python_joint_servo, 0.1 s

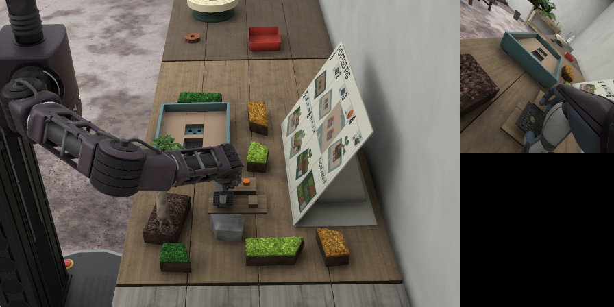R joints 93 50 -116 95 126 -44 -65, 469 -135 29, 0 0 -100, 3 100 0, 34, tips 13 7 93, 13 71 93, 5 36 62, -8 34 55, -18 32 50. Torso joints 583. Base. Camera 496 -1222 957, 0 80 -59, 100 -1 -2
arm.servo_j([1.623, 0.865, -2.025, 1.663, 2.207, -0.761, -1.139])
arm.gripper.move(0.034)
arm.move_thumb(0.013, 0.007, 0.093)
arm.move_index(0.013, 0.071, 0.093)
arm.move_middle(0.005, 0.036, 0.062)
arm.move_ring(-0.008, 0.034, 0.055)
arm.move_little(-0.018, 0.032, 0.050)
torso.move(0.583)
base.move(0.000, 0.000, 0.000)

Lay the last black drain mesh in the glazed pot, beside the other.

arm.servo_j([1.598, 0.860, -2.021, 1.650, 2.202, -0.749, -1.152])
arm.move_ring(-0.008, 0.034, 0.054)
